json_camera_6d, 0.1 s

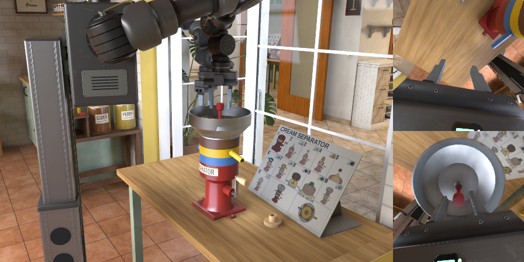R 83 -90 1342, 0 96 28, 98 6 -21, 50. L 39 -96 1592, -1 96 28, -53 23 -82, 60. Base. Camera 678, 0 -96 -28
{"right": {"position": [0.083, -0.090, 1.342], "rotation": [0.219, -0.269, 0.938, 0.976, 0.059, -0.211], "gripper": 0.050}, "left": {"position": [0.039, -0.096, 1.592], "rotation": [0.851, 0.149, -0.504, -0.526, 0.232, -0.818], "gripper": 0.060}, "base": [0.000, 0.000, 0.000]}

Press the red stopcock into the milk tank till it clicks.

{"right": {"position": [0.086, -0.118, 1.326], "rotation": [0.219, -0.269, 0.938, 0.976, 0.059, -0.211], "gripper": 0.050}, "left": {"position": [0.039, -0.096, 1.592], "rotation": [0.850, 0.149, -0.504, -0.526, 0.232, -0.818], "gripper": 0.060}, "base": [0.000, 0.000, 0.000]}
